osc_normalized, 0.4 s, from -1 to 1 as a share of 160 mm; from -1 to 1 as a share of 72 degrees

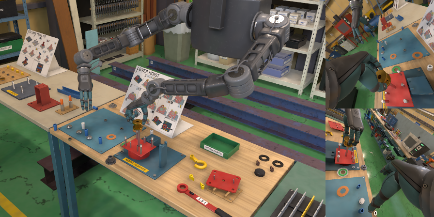R 481 -455 218, 0 1 -100, 68 73 0, 96, tips 15 -12 123, 21 106 124, 4 106 125, -13 107 122. L 422 -194 180, 0 2 -100, -30 95 2, 39, tips 16 -18 124, 24 -72 125, 6 -73 125, -10 -43 56. Base. Camera 1420 696 947, -71 -53 -46, -61 79 2

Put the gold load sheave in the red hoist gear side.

[0.000, 0.000, 0.000, 0.000, 0.000, 0.000, -1.00, 0.000, 0.000, 0.000, 0.000, 0.000, 0.000, 0.000, 0.000, 0.000, 0.000, 0.000, 0.000, 0.000, -0.001, -0.051, 0.000, 0.000, 0.000, 0.55, 0.000, 0.000, 0.000, 0.000, 0.000, 0.000, 0.000, 0.000, 0.000, 0.000, 0.000, 0.000, 0.000, 0.000, 0.000]
